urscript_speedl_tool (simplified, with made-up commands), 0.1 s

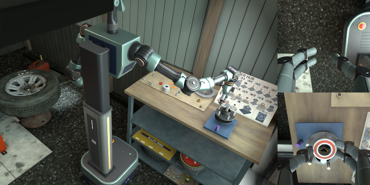R 642 993 1213, 0 100 0, 55 0 84, 41, tips 0 -29 145, 12 29 147, -12 30 147. L -357 1434 1563, -11 99 6, 73 12 -67, 30, tips 0 24 145, 12 -23 147, -12 -23 147. Base. Camera 2028, 4 62 79, 100 -6 0

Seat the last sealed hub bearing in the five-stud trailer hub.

right: speedl(in_tool([-0.011, -0.001, 0.006, 0.00, 0.03, 0.00]), a=5)
right: rq_move(201)
right: set_thumb([0.000, 0.000, 0.000])
right: set_index([0.000, 0.000, 0.000])
right: set_middle([0.000, 0.000, 0.000])
left: speedl(in_tool([-0.001, 0.006, -0.004, 0.00, 0.00, 0.00]), a=5)
left: rq_move(195)
left: set_thumb([0.000, 0.000, 0.000])
left: set_index([0.000, 0.000, 0.000])
left: set_middle([0.000, 0.000, 0.000])
set_base([0.001, -0.177, 0.00])
